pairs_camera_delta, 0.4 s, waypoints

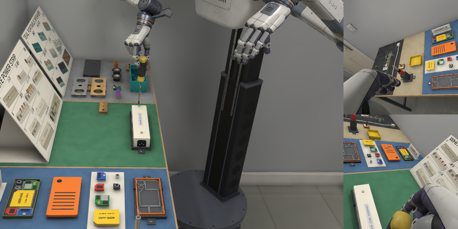R -111 -193 1562, 11 93 34, -60 34 -73, 14, tips 14 26 124, 15 67 125, 6 45 63, -10 43 56, -22 41 51. L 215 -162 1100, -10 87 49, 78 -24 58, 96, tips 15 12 123, 21 -106 124, 4 -106 125, -13 -107 122, -28 -104 102. Base. Camera 846, 10 -87 -49

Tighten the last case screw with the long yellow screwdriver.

R: position x=+1 y=+0 z=-3 rotation rx=+3.6 ry=-34.1 rz=-20.1 grip=-14 thumb thumb_x=+2 thumb_y=+25 thumb_z=-8 index index_x=+4 index_y=-24 index_z=-9 middle middle_x=+0 middle_y=+0 middle_z=+1 ring ring_x=+0 ring_y=-1 ring_z=+1 little little_x=+1 little_y=+0 little_z=+1 | L: position x=+0 y=+1 z=+0 | base forward=+0 left=+0 turn_left=+0.0
